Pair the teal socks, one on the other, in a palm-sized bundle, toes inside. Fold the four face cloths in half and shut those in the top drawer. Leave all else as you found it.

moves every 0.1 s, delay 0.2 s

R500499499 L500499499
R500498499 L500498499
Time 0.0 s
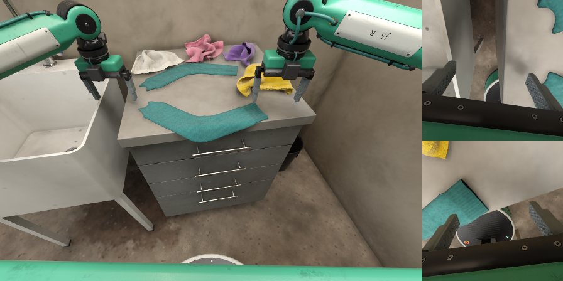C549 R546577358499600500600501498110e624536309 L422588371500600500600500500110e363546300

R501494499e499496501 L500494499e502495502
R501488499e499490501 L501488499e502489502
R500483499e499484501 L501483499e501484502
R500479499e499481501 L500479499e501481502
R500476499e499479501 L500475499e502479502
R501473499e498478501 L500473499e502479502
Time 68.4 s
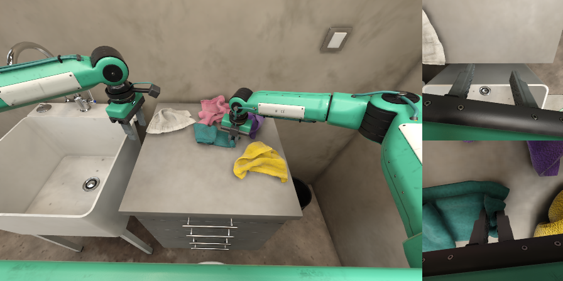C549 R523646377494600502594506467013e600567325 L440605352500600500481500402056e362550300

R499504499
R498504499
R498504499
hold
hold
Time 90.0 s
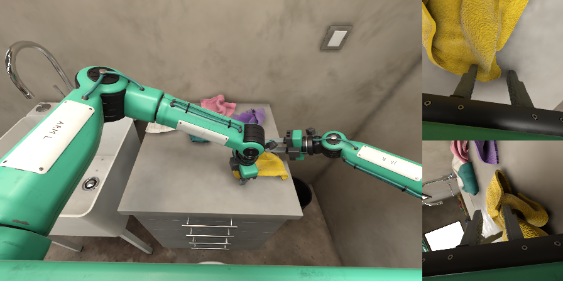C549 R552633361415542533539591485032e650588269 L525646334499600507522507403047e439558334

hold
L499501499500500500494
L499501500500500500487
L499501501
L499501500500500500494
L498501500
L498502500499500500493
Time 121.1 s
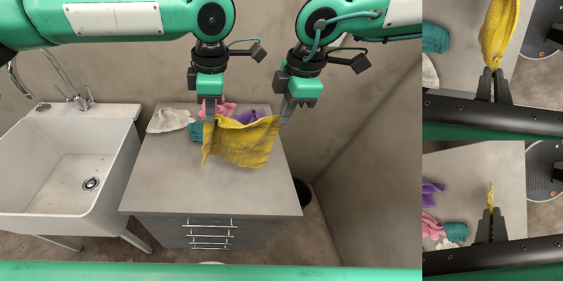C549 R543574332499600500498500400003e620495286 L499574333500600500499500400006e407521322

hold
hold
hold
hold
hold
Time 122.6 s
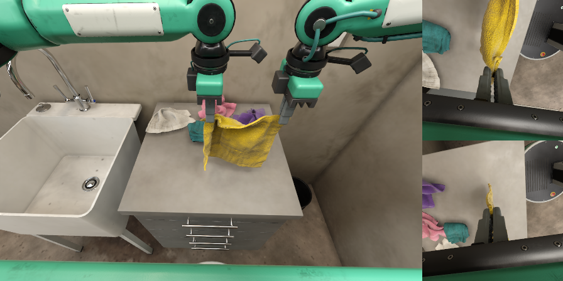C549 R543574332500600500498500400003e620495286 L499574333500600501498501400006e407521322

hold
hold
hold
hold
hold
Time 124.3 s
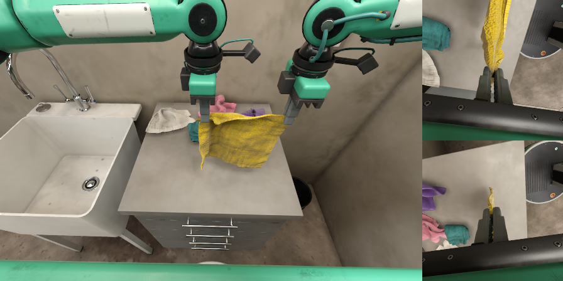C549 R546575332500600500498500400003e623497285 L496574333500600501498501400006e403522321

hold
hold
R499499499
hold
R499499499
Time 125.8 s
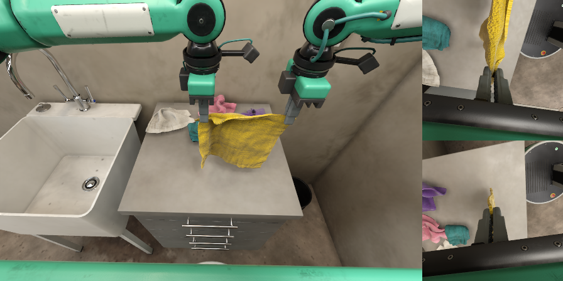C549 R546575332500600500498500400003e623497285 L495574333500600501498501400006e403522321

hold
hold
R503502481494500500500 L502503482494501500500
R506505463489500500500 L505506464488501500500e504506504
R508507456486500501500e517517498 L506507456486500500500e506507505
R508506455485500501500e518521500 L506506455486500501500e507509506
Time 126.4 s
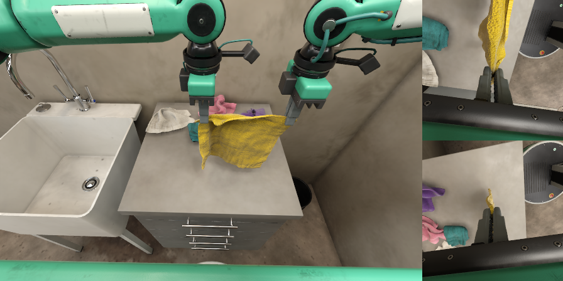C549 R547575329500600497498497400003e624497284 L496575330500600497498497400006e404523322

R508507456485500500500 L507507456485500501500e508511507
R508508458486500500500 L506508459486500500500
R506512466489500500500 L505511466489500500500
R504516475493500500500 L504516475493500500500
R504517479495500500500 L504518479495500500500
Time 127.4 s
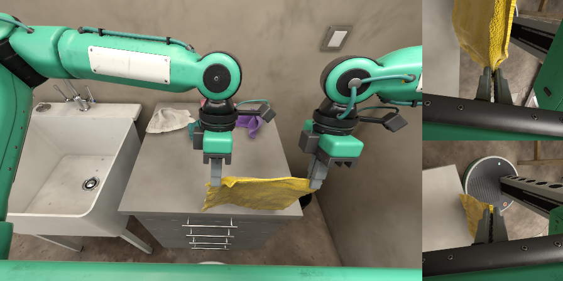C549 R555589295499592462498462408003e638514282 L503589296499592462498462408006e411534328

R498529503500500500500e501524516 L498529503e500515502
R499529504 L499530504e500516503
R499529503 L500530503
R499528504e499520513 L500528504
R499520510e500522512 L499519511
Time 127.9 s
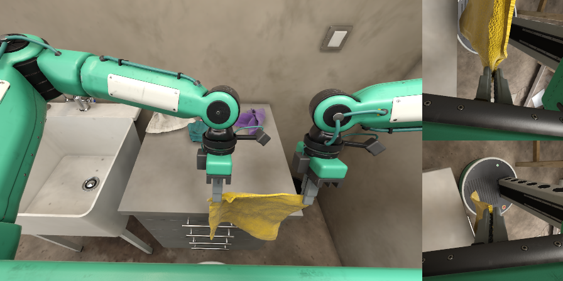C549 R555604293499591459498459409003e639524288 L503604294499591459498459409006e413542330

R499511518e498515510 L499511518
R499507522 L499507522
R499506522 L499507522
R500506522 L500507522
R500507522 L500507522
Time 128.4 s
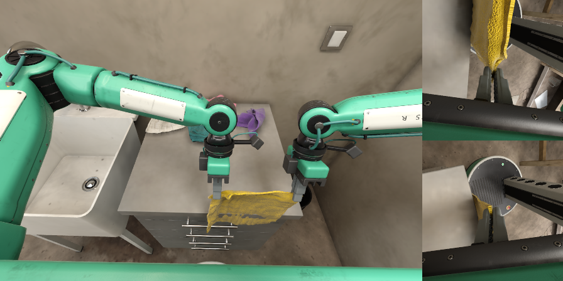C549 R555614301499591459498459409003e637532294 L503614302499591459498459409006e413548331

R500511522 L500510521
R499514522499500500500 L500513521499500500500
R499515521e489506514 L500515522e503510502
R500514522499500500500e488505514 L500515523499500499500e503508501
R500514522 L500515522
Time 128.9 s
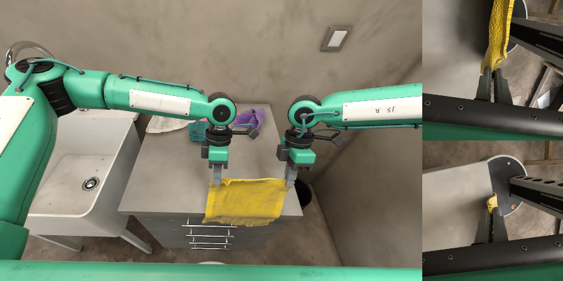C549 R556619312499591459498459409003e634535299 L504619313499591459498459409006e413553331

R500515522499500500500 L500515521499500500500
R499515521 L500514521
R499514521499499500500 L500514522499500500500
R499512521 L500512521
R500509520499500500500 L499509520499500500500
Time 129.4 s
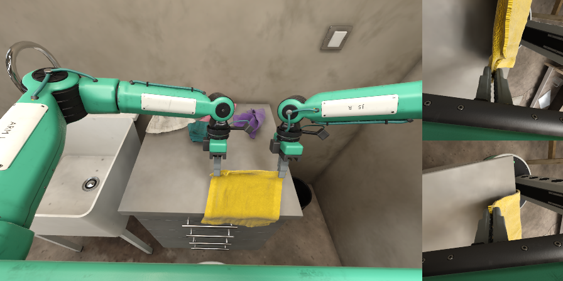C549 R556629326499590457498457410003e628540306 L504628327499590457498457410006e416558332

R500507519 L500507519499500500500
R500508518499500500500e487505511 L500507518499499500500e509505501
R500508519 L500507518499500500500e509506501
R499507519499500499500 L500508519499500500500e510506501
R499507519 L500508519499500500500e511506501
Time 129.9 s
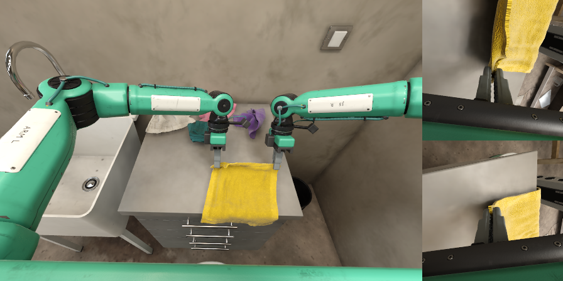C549 R556635337499589455499455411003e623544311 L504634338499589455498455411006e420562332

R499507519499500500500 L500507519499500500500
R500507518 L500507518499500500500
R500507517498500500500 L500507517498500500500
R500506517 L500506517
R499506517499500500500 L500506517499500500500
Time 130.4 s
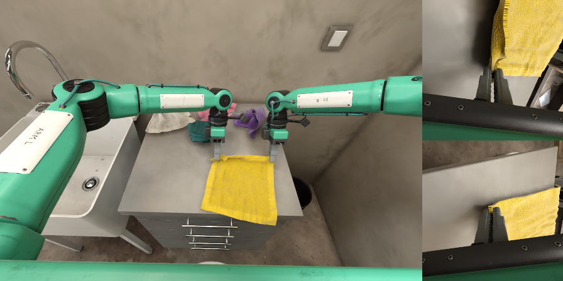C549 R556639348499588453499453412003e616547316 L504638349499588453498453412006e425565333

R499506517499500500500 L500506517499500500500
R499506515499500500500 L499506516499500500500
R500503509499500500500 L499503509
hold
hold
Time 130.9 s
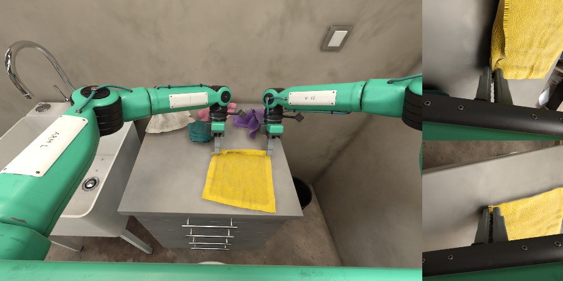C549 R556643357499587451499450413003e610552320 L505642358499587451498450413006e432569333

R499499498 L499499498
hold
L499500499499500500500
hold
R500499499502500500510 L499499499502499499510e501497501
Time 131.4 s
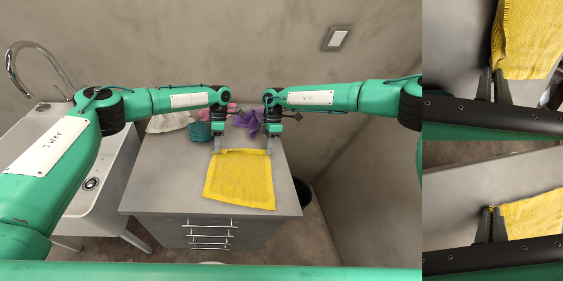C549 R557643358499587450499450413003e609553321 L505642359499587451498451413006e433570333

R500499500506500499506 L500499500506500499503
R499499501508500499512 L499499501508500500500
R499500501509500500500 L499499501509500500497
R499500502510500500519 L499499502510500499514
R500500502510500500500 L500500501510500499500
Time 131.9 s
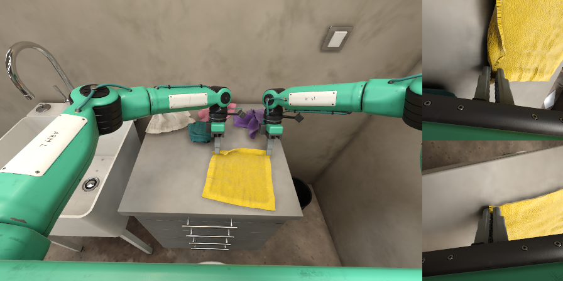C549 R557643359499590457498457410003e611552320 L505643360499590456498456410008e431568333

R499499503509500500500 L499500503509500500500
R499499506509500500500 L500499507509500500500
R500500509509500500500e500494499 L501500510509500500500
R500500510509500500500 L501500510509500500500e503494501
R499500511510500500500 L501500510509500499500e500493500
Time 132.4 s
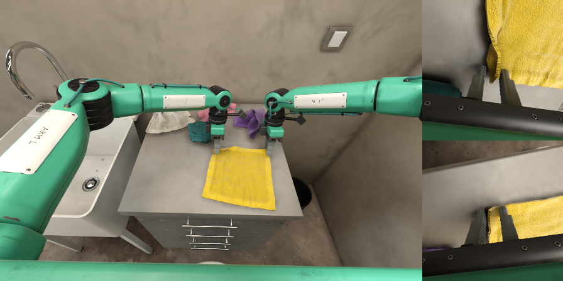C549 R557644361499596473498473404022e615548317 L505643362499596473498473404022e427564333

R499500510510500500500 L501500510510500499500
R500495508508500500504 L500496508508500500504
R499485506505500499500 L500486506505500500500
R499478506503500499505 L500479505503500500507
R499477505502500500500 L499477505503500500500
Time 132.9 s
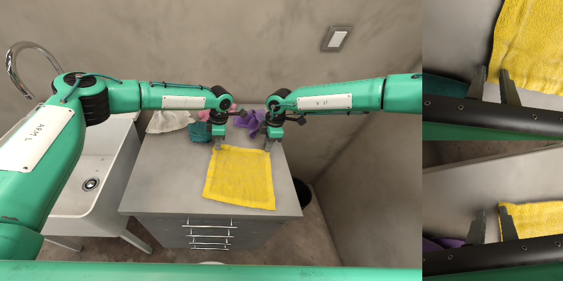C549 R557644366499599488498488401022e616545316 L506644367500599488498488401022e427561333

R500482503 L499482504
R500490501501500500500 L499491501
hold
L499499499
hold
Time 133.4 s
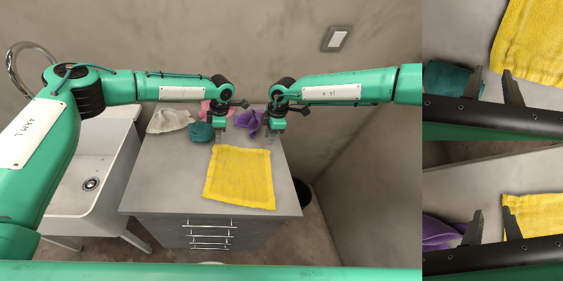C549 R557635370500600493498493400030e617540314 L506635371500600493498493400030e426556333

B496500500
B484500500
B469500500
B455500500
B448500500
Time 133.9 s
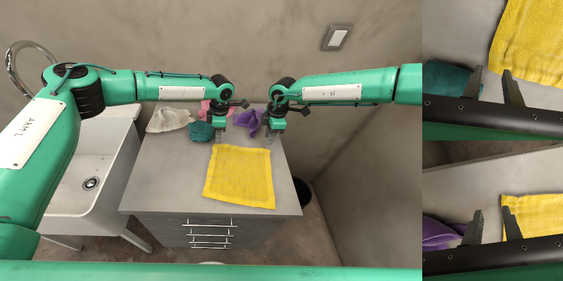C549 R557635369500600493498493400030e617540312 L506635370500600492498492400030e425555331

B446500500
B451500500
B462500500
B478500500
hold
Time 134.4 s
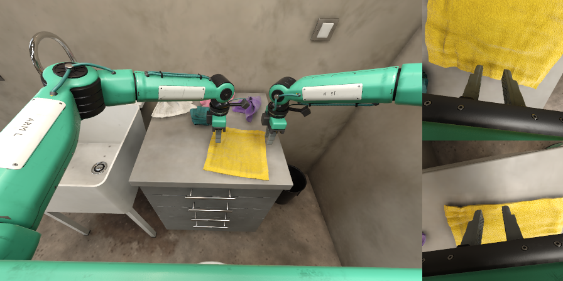C549 R557634370500600494498494400030e617541316 L506634371500600493498493400030e426556334

hold
hold
R499498497
hold
hold
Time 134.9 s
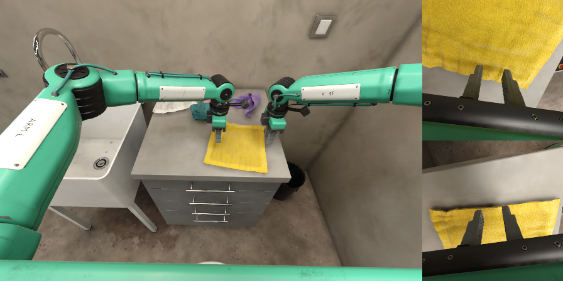C549 R557635370500600493498493400030e617541314 L506635370500600492498492400030e426556332

hold
hold
hold
hold
R495497486506496502503
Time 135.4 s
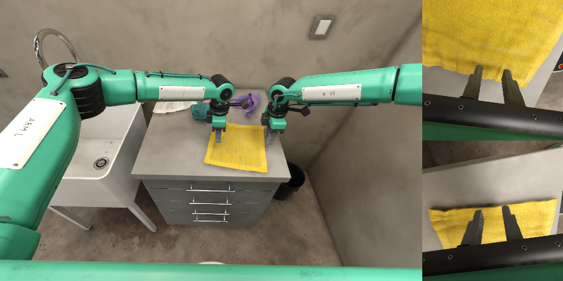C549 R557635370500600493498493400030e617541314 L506635370500600493498493400030e426556333

R492497475512493505504
R490496469515491506500
R490496469515491506500
R489496470514491506500e526510479
R489497471514491506504e527516478
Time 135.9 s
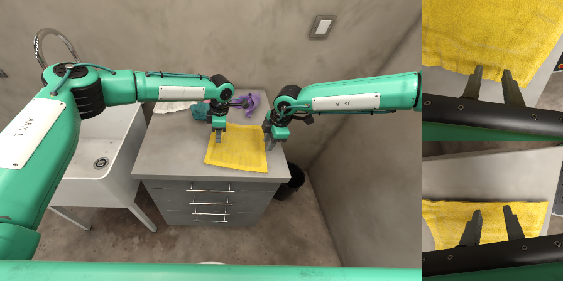C549 R554634361494600507507508401034e625539308 L506634370500600493498493400030e425556333

R490497471514491506500
R489496472513491506500
R492497482508495504500e515520486
R496499493503498502500e510527491
R498500499e508531493
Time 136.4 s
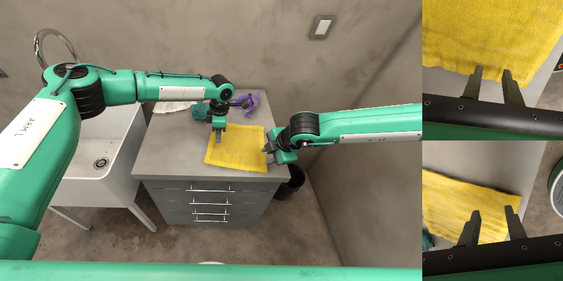C549 R549633346480593531521535409038e638544297 L506635371500600493498493400030e425556333

Re507531494
Re505530493
Re504530493
Re502528494
Re501528494
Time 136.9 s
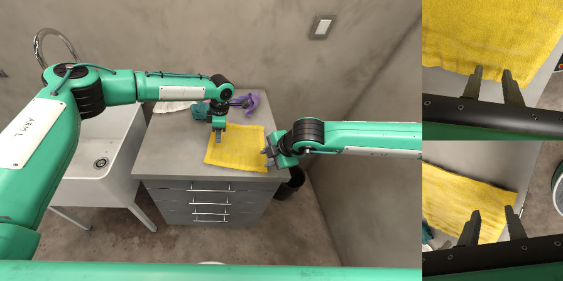C549 R549632345478592533522538410038e643559292 L506634371500600493498493400030e425556333

R498499500e500529494
Re499529494
Re498528494
Re497528494
Re497528493
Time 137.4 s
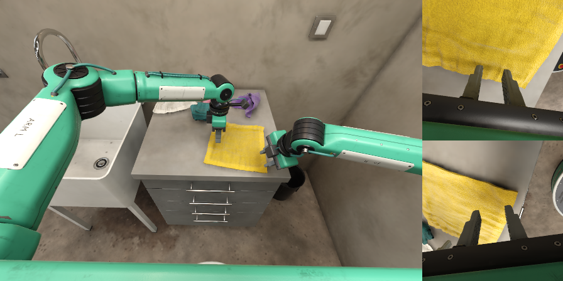C549 R548633345479592533522537410038e644575288 L506635371500600493498493400030e425556333

Re495529493
Re493530493
Re492531493
R499499500501501500500e490531493
Re489531493
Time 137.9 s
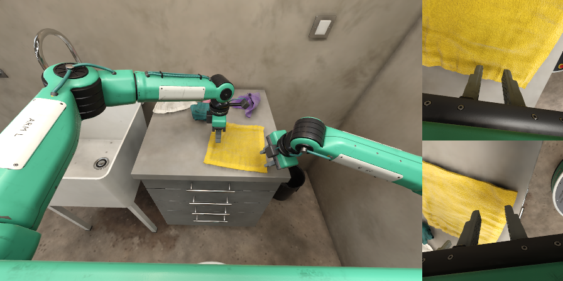C549 R549633345478592533522537410038e642590284 L506635371500600493498493400030e425556333

Re487532492
R498498499e484533492
Re482533492
R499499500e480533492
Re478534492
